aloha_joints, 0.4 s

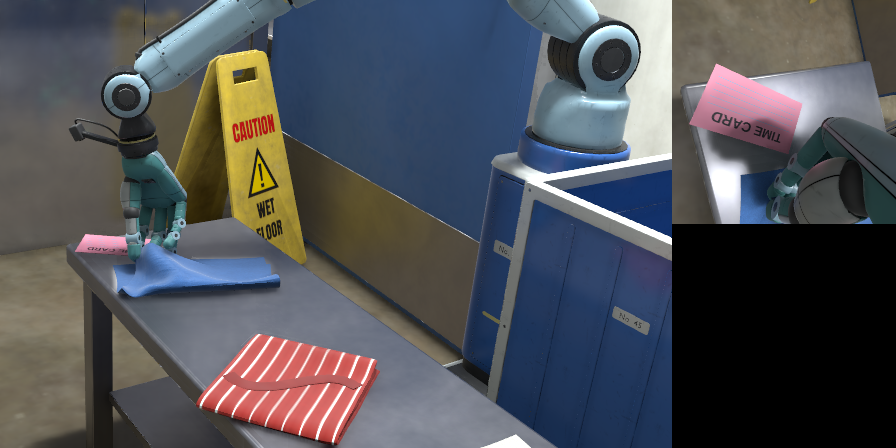R joints -68 52 32 44 4 64 118, 499 749 35, -49 33 -81, 42 -72 -55, 0, tips 19 47 149, 25 62 150, 5 58 150, -14 98 152, -32 60 130. Camera -748 1299 652, 74 -56 -37, -58 -81 9
[-1.195, 0.905, 0.561, 0.766, 0.074, 1.119, 2.051, 0.00, 0.019, 0.047, 0.149, 0.025, 0.062, 0.150, 0.005, 0.058, 0.150, -0.014, 0.098, 0.152, -0.032, 0.060, 0.130]

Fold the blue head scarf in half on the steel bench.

[-1.195, 0.988, 0.501, 0.704, 0.073, 1.230, 2.058, 0.00, 0.018, 0.055, 0.147, 0.024, 0.055, 0.148, 0.005, 0.056, 0.149, -0.014, 0.101, 0.152, -0.032, 0.060, 0.130]
